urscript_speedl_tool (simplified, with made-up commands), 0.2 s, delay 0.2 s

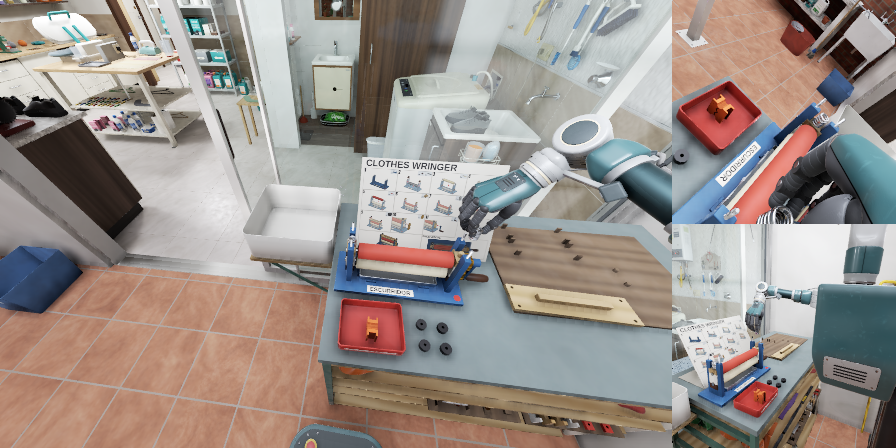R 319 388 354, -1 100 0, -100 -1 -10, 15, tips 15 32 124, 21 62 126, 4 62 125, -13 56 121, -28 58 109. Base. Camera 632, 0 72 69, 100 0 0

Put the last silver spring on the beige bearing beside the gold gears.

speedl(in_tool([0.001, -0.002, 0.099, 0.00, 0.00, 0.00]), a=5)
rq_move(254)
set_thumb([0.000, 0.000, 0.000])
set_index([0.000, 0.000, 0.000])
set_middle([0.000, 0.000, 0.000])
set_ring([0.000, 0.000, 0.000])
set_little([0.000, 0.000, 0.000])
set_base([0.000, 0.000, 0.00])
